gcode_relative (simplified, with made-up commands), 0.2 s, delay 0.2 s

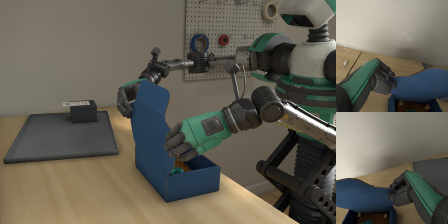R 670 -151 177, 27 76 -59, 94 -33 -1, 0, tips 15 37 124, 21 50 125, 4 53 125, -12 56 122, -27 49 109. L 692 145 177, 17 -79 -59, -98 -22 0, 1, tips 15 -36 124, 21 -50 125, 4 -54 125, -13 -57 121, -28 -51 110. Base. Camera 1033 746 430, -46 -85 -26, -88 48 1

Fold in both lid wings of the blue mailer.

T1 G91 G1 X-6.7 Y1.0 Z-0.6 A-0.1 B0.0 C-4.5 S0.0
T2 G91 G1 X-6.3 Y-1.2 Z0.0 A0.1 B0.2 C4.6 S0.0
T2 M100 (index) 0.2 1.1 -0.4
T2 M100 (little) 0.0 0.9 0.0
